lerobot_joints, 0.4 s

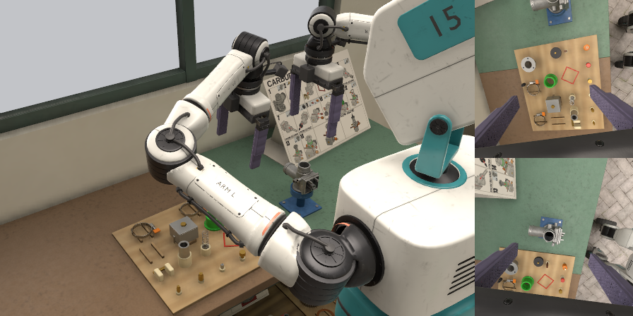R joints 124 16 -111 69 -56 93 -49, 520 -101 293, 0 0 -100, -99 -11 0, 128. L joints 107 26 -81 85 -84 103 -24, 515 122 287, 17 1 -99, -98 -10 -17, 128. Torso joints 387. Base. Camera -355 613 914, 73 -41 -55, -49 -87 1
{"right_j1.pos": 124.0, "right_j2.pos": 16.0, "right_j3.pos": -111.0, "right_j4.pos": 68.5, "right_j5.pos": -56.2, "right_j6.pos": 93.1, "right_j7.pos": -48.9, "right_grip.pos": 100, "left_j1.pos": 107.2, "left_j2.pos": 26.5, "left_j3.pos": -81.3, "left_j4.pos": 85.3, "left_j5.pos": -84.5, "left_j6.pos": 103.3, "left_j7.pos": -24.1, "left_grip.pos": 100, "t1.pos": 386.8, "forward.pos": 0.0, "left.pos": 0.0, "turn_left.pos": 0.0}

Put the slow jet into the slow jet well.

{"right_j1.pos": 123.6, "right_j2.pos": 16.2, "right_j3.pos": -111.1, "right_j4.pos": 69.0, "right_j5.pos": -56.5, "right_j6.pos": 92.5, "right_j7.pos": -48.7, "right_grip.pos": 100, "left_j1.pos": 106.9, "left_j2.pos": 27.4, "left_j3.pos": -81.4, "left_j4.pos": 86.9, "left_j5.pos": -84.8, "left_j6.pos": 103.1, "left_j7.pos": -23.4, "left_grip.pos": 100, "t1.pos": 386.6, "forward.pos": -0.1, "left.pos": 0.0, "turn_left.pos": 0.0}
